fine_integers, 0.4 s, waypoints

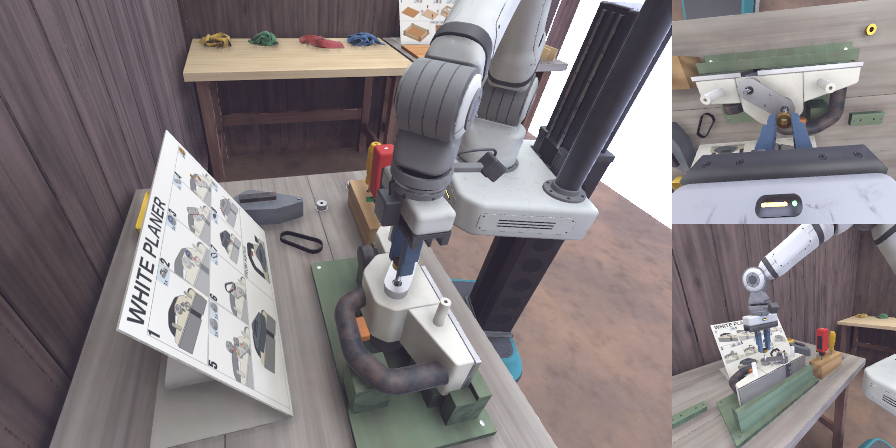R 348 494 186, 0 0 -100, -27 96 0, 20. Base. Camera 444 856 537, 0 -78 -63, -100 -3 4
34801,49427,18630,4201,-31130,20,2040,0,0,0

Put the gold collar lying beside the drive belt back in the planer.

34802,49497,15669,4202,-31140,2,0,-9,1,0
